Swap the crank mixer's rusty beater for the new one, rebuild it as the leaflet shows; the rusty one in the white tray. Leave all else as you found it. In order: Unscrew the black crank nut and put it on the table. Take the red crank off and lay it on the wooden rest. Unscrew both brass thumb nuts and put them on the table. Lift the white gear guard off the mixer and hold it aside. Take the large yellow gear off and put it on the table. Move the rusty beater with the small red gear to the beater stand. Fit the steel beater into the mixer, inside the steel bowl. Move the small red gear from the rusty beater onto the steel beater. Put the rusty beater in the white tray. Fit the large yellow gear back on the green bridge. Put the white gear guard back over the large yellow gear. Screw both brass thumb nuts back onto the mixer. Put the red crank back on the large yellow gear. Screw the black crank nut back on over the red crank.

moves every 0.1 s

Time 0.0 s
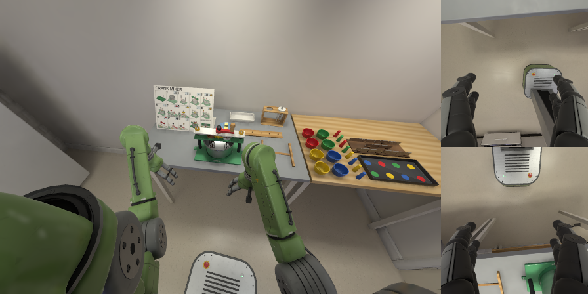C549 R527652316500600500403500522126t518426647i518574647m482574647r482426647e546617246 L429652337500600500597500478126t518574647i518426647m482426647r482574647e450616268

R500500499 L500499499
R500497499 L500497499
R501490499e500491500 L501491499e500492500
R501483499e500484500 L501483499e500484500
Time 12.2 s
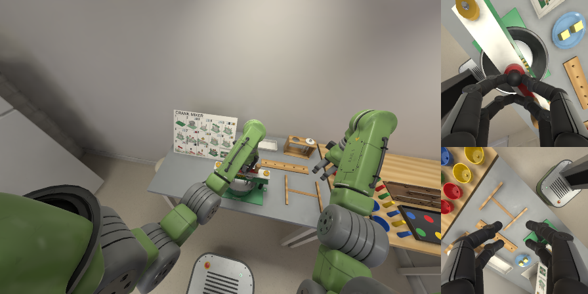C549 R607635331499600500414500448039t518472647i518527647m482527647r482473647e570597268 L531659351500600500574500568017t519516645i518483645m482495641r482504641e484617293

L503498507500444500500t500476489i499536481m500521488r500479488
L501498507501444500500t501479490i499533483m500518490r500482490
L499498507501443500500t501481492i499530486m500516492r500484492
L498498507500443500500t500482492i499528487m500514493r500486493
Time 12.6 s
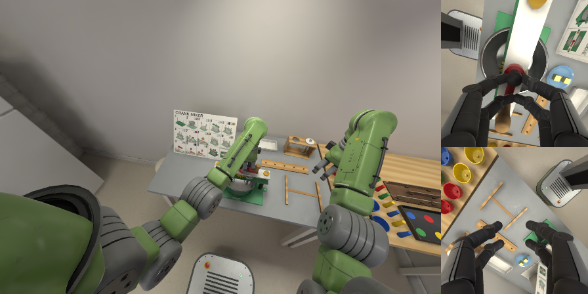C549 R606635331499600500414500448039t518472647i518527647m482527647r482473647e570597267 L532659355500600500486500599018t518517646i518483646m482495642r482505642e485612294

L496498507500444500500i499527488m500513494r500487494
L494498506500444500500t500483493i499526488r500488494
L493498505500444500500i499525489m500512494
L492499503500444500500t501484493i499525489r500489494e497494503
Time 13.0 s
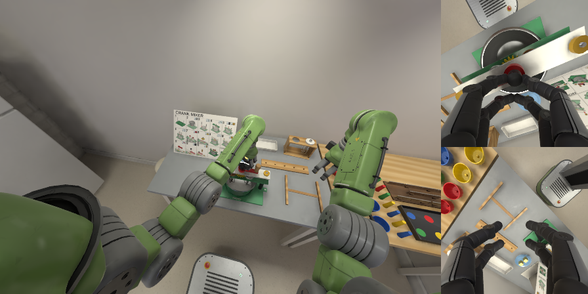C549 R607635331500600500414500448039t518472647i518527647m482527647r482473647e570597267 L530659358500600500416500555018t518517646i518483646m482494642r482505642e485606296

L491499501501443500500i499524489m500511494
L490498500500443500500i499524490m500511495r500489495
L490499498500444500500i499523490
L491499496500444500500i499523490e495497498
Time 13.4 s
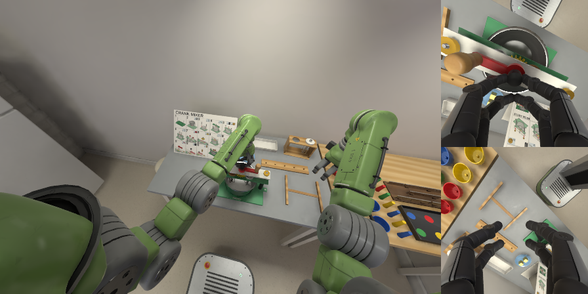C549 R607635331499600500414500448039t518472647i518527647m482527647r482473647e570597267 L526659359499600500404499472018t519517646i518483646m482494642r482506642e483603295

L492499494500443500500i499523490e495501497
L493499493500443500500e495502496
L494499491500444499500e496500495
L496499490500444499500e496502495
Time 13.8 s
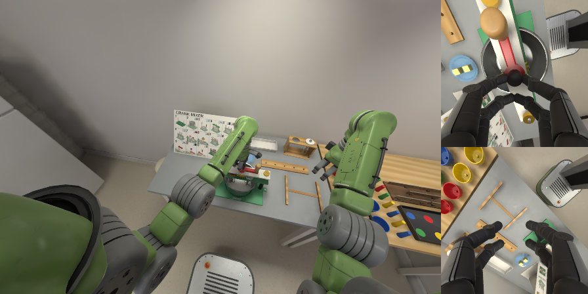C549 R607635331499600500414500448039t518472647i518527647m482527647r482473647e571598267 L523660356500600500459500409018t519517646i518483646m482494642r482506642e480604293

Re501501502 L498499490500443500500e498500495
L500498490500443500500e499501496
L502499490500444500500e499502496
L503499491500444499500e500500497
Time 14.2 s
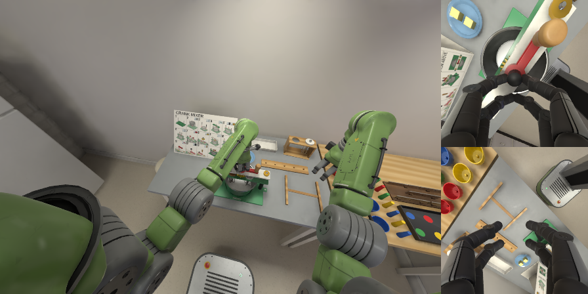C549 R607635331500600500414500448039t518472647i518527647m482527647r482473647e571598268 L523660353500600500542500409018t519517646i518483646m482494642r482506642e479605290

L505498492500443499500e501500498
Re501501501 L506499494500447500500e503499499
L504499496500468500500
L501499499500489500500
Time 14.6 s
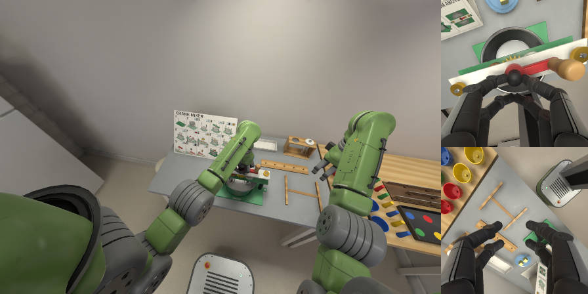C549 R607636331499600500414500448039t518472647i518527647m482527647r482473647e571599268 L525660351500600500587500450018t519517646i518483646m482494642r482506642e479605289

hold
hold
L499499499500500500500
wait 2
Lt500485494i499523490m500510495r500490495
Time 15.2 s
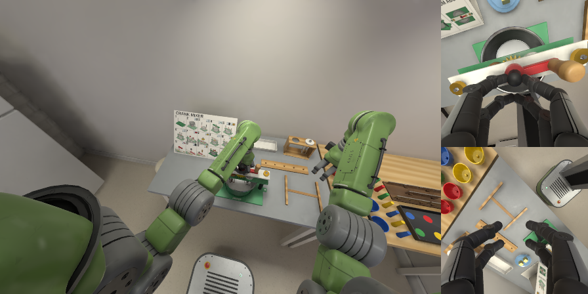C549 R607636331500600500414500448039t518472647i518527647m482527647r482473647e571599268 L525660351500600500587500451018t519517646i518483646m482494642r482506642e480605289

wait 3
Lm500509495r500491495
Li500522490
L499499499500501500500t500493498i500511496m500503498r500497498
L499499500500503499500t500501500i500500501m500498500r500502500
L499499500500504499500i500499500m500497500r500503500
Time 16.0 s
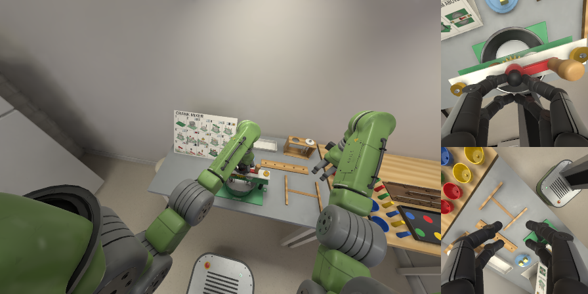C549 R607636331500600500414500448039t518472647i518527647m482527647r482473647e571599268 L525660351500600500586499448021t518519647i518481647m482493642r482507642e479605289

L499499500500504500500t500501499i500499499m500497500r500503500
L499499500500504500500t500502499i500498499m500497500r500503500
L498499500500504500500t500503500i500497500m500497501r500503501
L497498501500517500500t500506500i500494500m500489502r500511502
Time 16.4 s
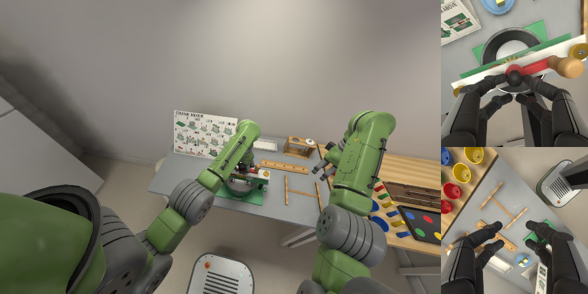C549 R607636331499600500414500448039t518472647i518527647m482527647r482473647e570599268 L525660351500600499581500441027t518521646i518479646m482489643r482511643e479605289

L495498502500538500500t500504500i500496500m500488503r500513503
L494499504500551500500t500502500m500489503r500512503
L494499506501554500500m500493502
L496499508500554499500
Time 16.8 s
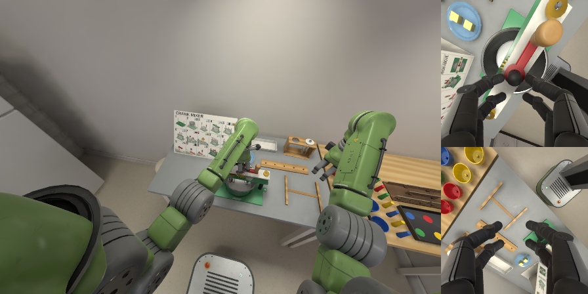C549 R607636331500600500414500448039t518472647i518527647m482527647r482473647e570599268 L523659354500600500519500402033t518524646i518475646m482477646r482523646e479607291

L499500508500554500500m500498501
L500500507500554500500
L502499506500554500500
L503499506500554500500
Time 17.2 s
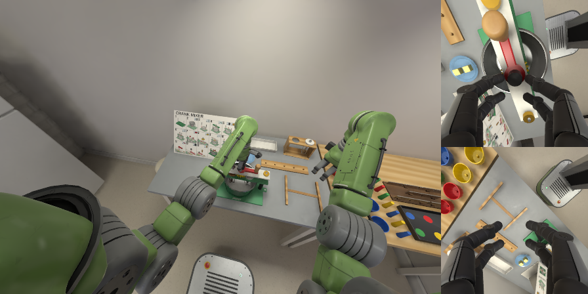C549 R607636331500600500414500448039t518472647i518527647m482527647r482473647e570599268 L524659357500600499440499420033t518524646i518475646m482476647r482524646e481610294

L505499505500554500500
L506499502500554500500
L506499499500554499500
L506499497500553499500
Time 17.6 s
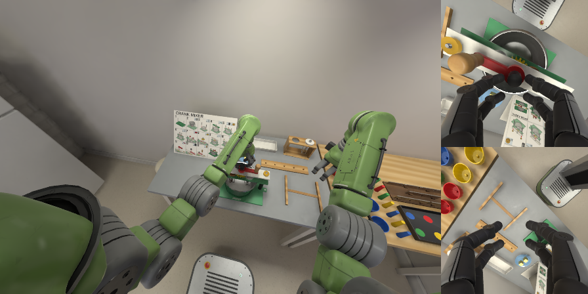C549 R607636331500600500414500448039t518472647i518527647m482527647r482473647e570599268 L527659358500600499401500489033t518524646i518475646m482476647r482524646e483612296

L505499495500553500500
L503499494501554500500
L502500494500554500500
L502500495500554500500
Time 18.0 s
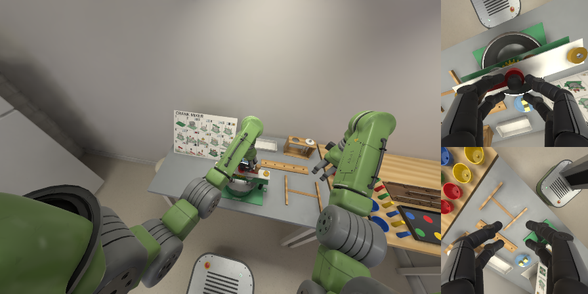C549 R607636331499600500414500448039t518472647i518527647m482527647r482473647e570599268 L529659357499600500424500565033t518524646i518475646m482476647r482524646e485615296

L502499496500554500500
L500499495500554500500
L500499495500554500500
L499500495500554500500e500504500
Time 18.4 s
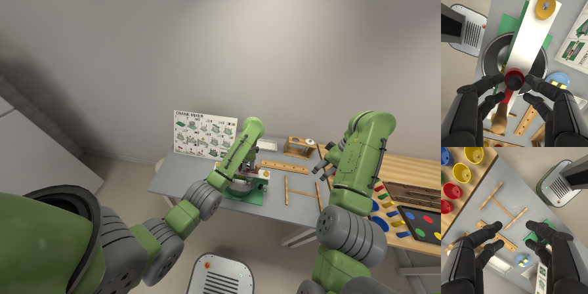C549 R607636331499600500414500448039t518472647i518527647m482527647r482473647e570599268 L530659355500600500497500600033t518524646i518475646m482476647r482524646e485619296

L498499495500554500500e498499498
L497499495500554500500
L497500495500554500500
L497500495500554499500
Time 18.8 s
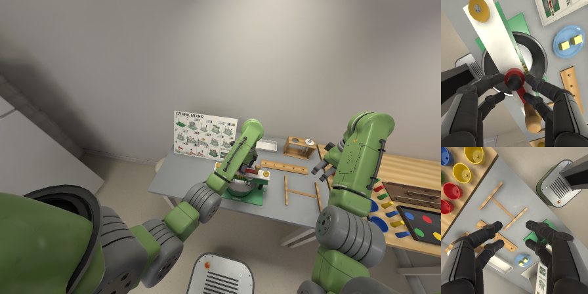C549 R607637331499600500414500448039t518472647i518527647m482527647r482473647e570599268 L529660353500600500572500570033t518524646i518475646m482476647r482524646e485621295

L496500494500553500500
L495500493500553500500
L494500492500554500500
L494500494500540500500
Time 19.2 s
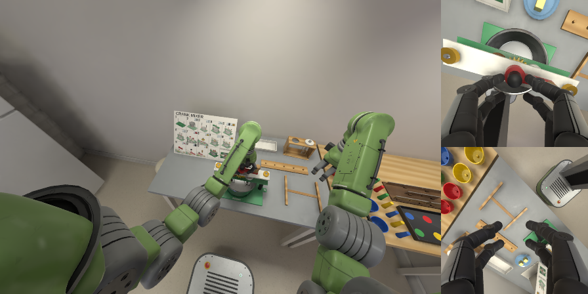C549 R607637331499600500414500448039t518472647i518527647m482527647r482473647e570599268 L527661350500600500600500498033t518524646i518475646m482476647r482524646e483625293

L496500497500518500500
hold
hold
Lt500501500m500501500
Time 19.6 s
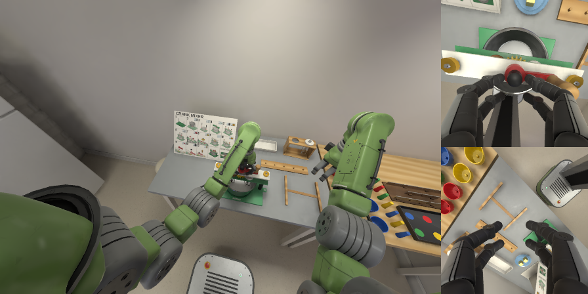C549 R607637331499600500414500448039t518472647i518527647m482527647r482473647e570599268 L527661350500600500599500490033t518524646i518475646m482476647r482524646e483626293

L500499499500498500500t500495500i500505500m500506500r500495500
L500498499500496500500t500489500i500511500m500511500r500489500
L499498499500496500500i500511500m500507500
L499499499500496500500t500496500i500499500m500505500r500496500
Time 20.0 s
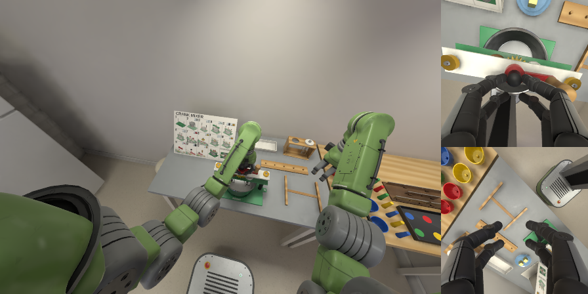C549 R607637331499600500414500448039t518472647i518527647m482527647r482473647e570599268 L527661350500600500600500495022t518518647i518480648m482484647r482515646e483625293

L499500499500496500500t500498499i500503499m500502499
L499500499500496500500t500492497i500512495m500510496r500493497
L499500499500496500500t500487495i500522492m500517493r500484493
L499499499500493500500t500483493i500526489m500520490r500480490
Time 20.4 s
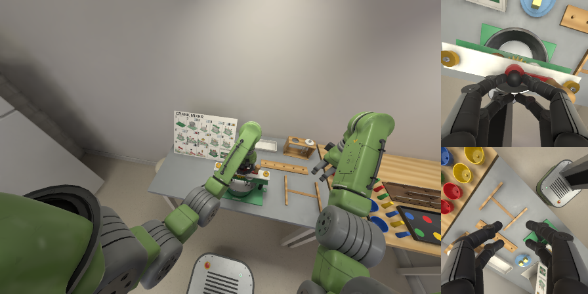C549 R607637331499600500414500448039t518472647i518527647m482527647r482473647e570599268 L527661350500600500600500502020t518518647i518481646m482494643r482507643e483625293

L502499499500475499500m500514493r500486493
L506499500500456499500t500482492i500524490m500512494
L506499502500448500500t500482493r500488495
L506499503500447500500
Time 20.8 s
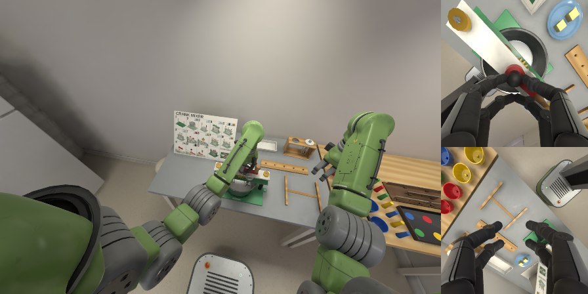C549 R607636331500600500414500448039t518472647i518527647m482527647r482473647e570599268 L530661351500600500579500562020t518517646i518482646m482495642r482506642e484622293

L505499505500446500500
L503499506500446500500
L502499506500447500500
L500499506501446500500
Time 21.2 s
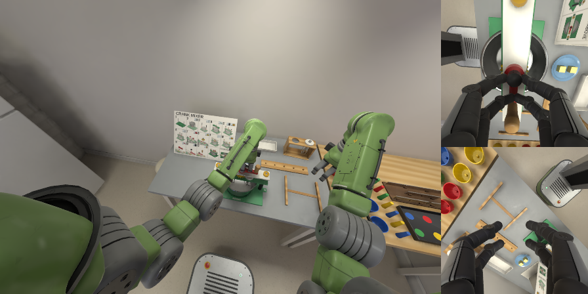C549 R607637331500600500414500448039t518472647i518527647m482527647r482473647e570599268 L532661354500600500508500600019t518517647i518481647m482495642r482506643e486617295

L498499507501446500500
L497499507500447500500
L496499506500447500500
L494499505500446499500
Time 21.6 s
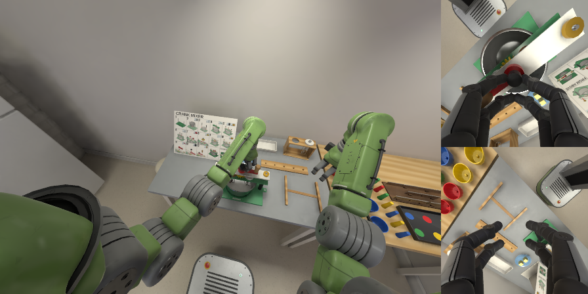C549 R607636331500600500414500448039t518472647i518527647m482527647r482473647e570599268 L531661358499600500433500574019t518517647i518482647m482495642r482506643e486612296

L493499504500446499500
L492499503500446500500
L492499501500446500500
L491499500500446500500
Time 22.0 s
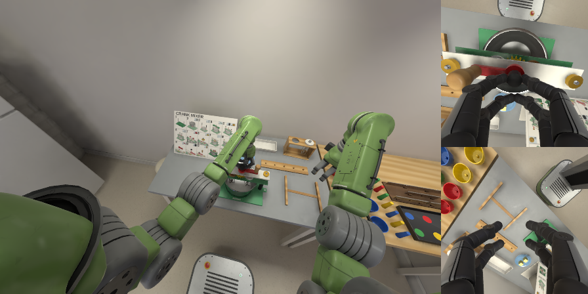C549 R607636331500600500414500448039t518472647i518527647m482527647r482473647e571599268 L527661359500600500400500501019t518517647i518482647m482495642r482506643e484607296

L491499498500446500500e496495498
L492499497500447500500e496499497
L493499495500446500500
L493499494500446500500
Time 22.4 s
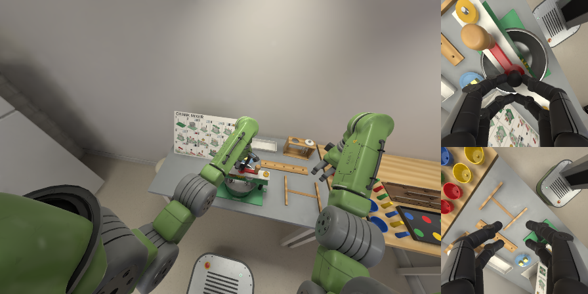C549 R607637331499600500414500448039t518472647i518527647m482527647r482473647e571600268 L524661358500600499431500428019t518517647i518482647m482495642r482506643e481606295

L494499493500446500500
L496499492500446500500e496498494
L498499491500446500500e498503494
L499499491500446500500e498502495
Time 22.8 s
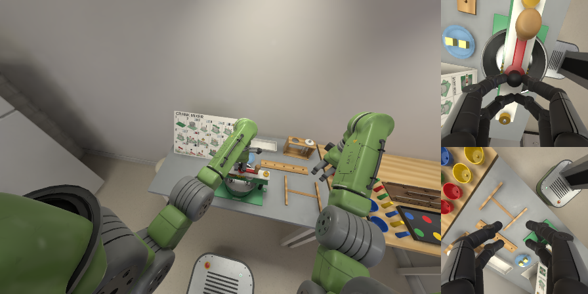C549 R607637331499600500414500448039t518472647i518527647m482527647r482473647e570600268 L523661355500600500506500400019t518517647i518482647m482495642r482506643e479605292

L501499492500446500500e499501495
L502499492500446500500e500500496
L503499492500447500500e501502497
L504499494500450500500e502500498
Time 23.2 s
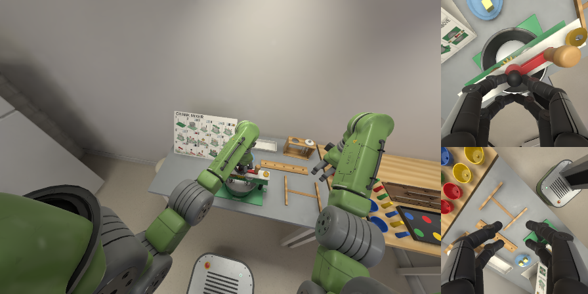C549 R607637331499600500414500448039t518472647i518527647m482527647r482473647e570600268 L525661351500600500576500435019t518517647i518482647m482495642r482506643e479605289

L502499496500469500500e502497500
L500499498500489500500
hold
Lt501487495i499517494m500506498r500494498
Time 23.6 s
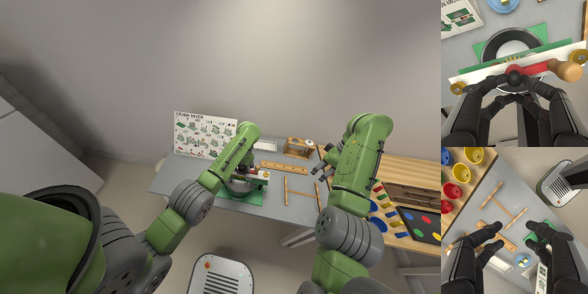C549 R607638331499600500414500448039t518472647i518527647m482527647r482473647e570600268 L525661351500600500587500451019t518517647i518482647m482495642r482506643e479605289

Lt501492497i499510497m500502500r500498500
L498499499500502500500t500497499i500504499m500501500r500499500
L498500499500503500500t499500500i500500499m500500499r500500499
L498499500500504500500t499501500i500499500m500500499r500501499
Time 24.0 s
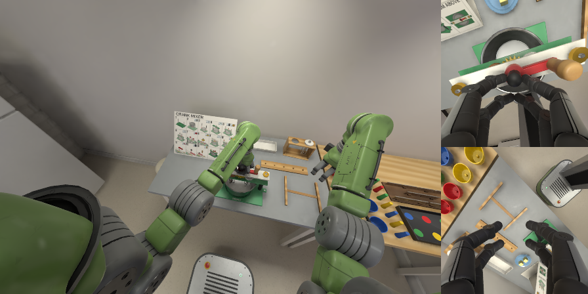C549 R607638331499600500414500448039t518472647i518527647m482527647r482473647e570600268 L525661351500600500585500448023t518519647i518480647m482493643r482507643e479605289

L498499499500504500500t500501499m500499499r500501499
L498499499500504500500t500502500i500498500m500498500r500502500
L498499500500508500500t500505500i500495500m500492501r500508501
L496499502500525499500t500506500i500494500m500487503r500513503
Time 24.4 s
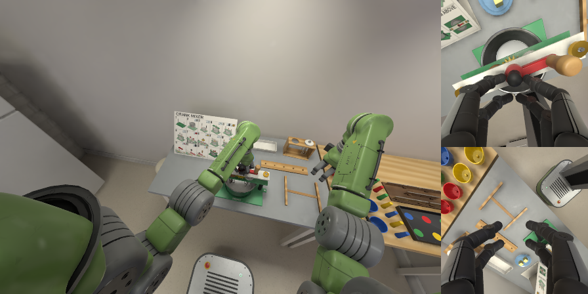C549 R607637331500600500414500448039t518472647i518527647m482527647r482473647e570600268 L525661351500600500578500437030t518523647i518477647m482489643r482512644e479605289

L494498504500543499500t501504500i500496500m500487503r500513503
L494498506500552500500i500500499m500490502r500509502
L496499507500554500500m500494501r500505501
L497500507501554500500t500499500i500501500e503511508
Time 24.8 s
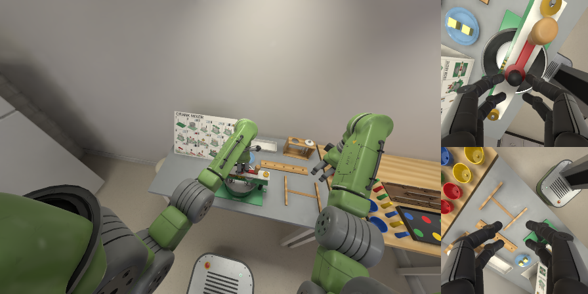C549 R607637331500600500414500448039t518472647i518527647m482527647r482473647e570600268 L523661354500600499511499401034t519525647i518475646m482477646r482523646e479608291

L499500507501554500500
L501499507500554500500r500501500
L502498506500554500500
L504499505500554500500
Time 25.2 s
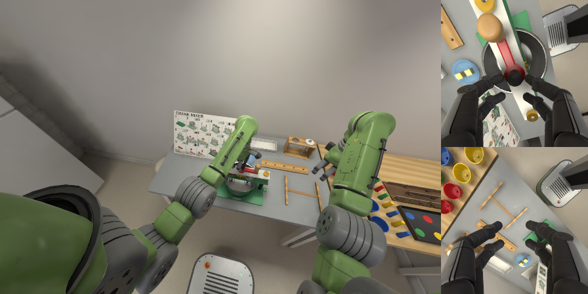C549 R607636331500600500414500448039t518472647i518527647m482527647r482473647e570599268 L524659358500600500434499425033t519524647i518475647m482476646r482524646e481610294

L505499504500554500500
L506500501500554500500
L507500499500554500500
L506499496500554500500
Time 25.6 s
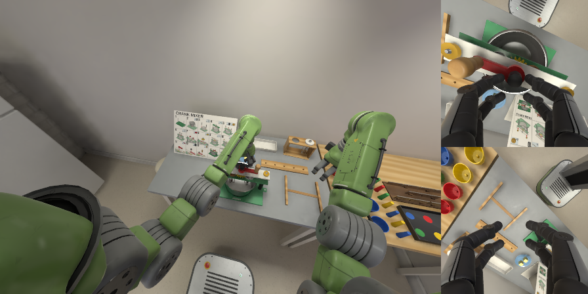C549 R607636331500600500414500448039t518472647i518527647m482527647r482473647e570599268 L527659358499600500400499497033t519524647i518475647m482476646r482524646e484612297

L504499494500554499500
L503499494500554499500
L502499494500554500500
L501499495500554500500
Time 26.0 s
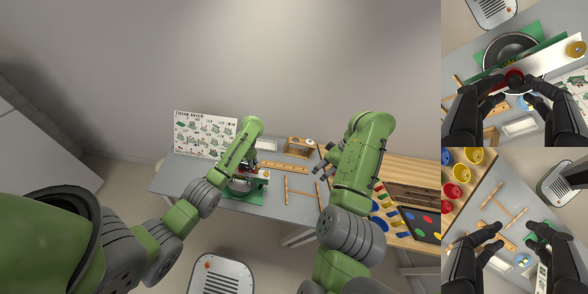C549 R607636331500600500414500448039t518472647i518527647m482527647r482473647e570599268 L529659356500600500430500572033t519524647i518475647m482476646r482524646e485615296

L501500496500554500500
L500500496500554500500
L500499495500554500500
L499499495500554500500e499503498
